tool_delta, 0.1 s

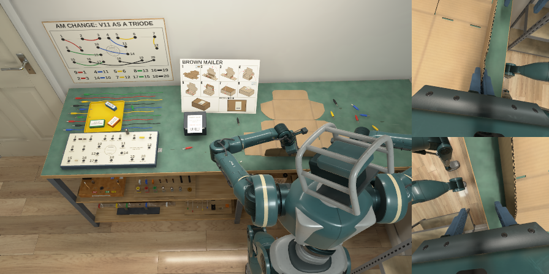R 611 1298 736, -14 99 -5, 3 5 100, 63. L 429 1309 805, 54 84 1, -2 3 -100, 3. Base. Camera 1360, -2 82 57, 100 2 0

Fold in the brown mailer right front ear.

R500501505500500500500 L500500500500500500497 B500500500
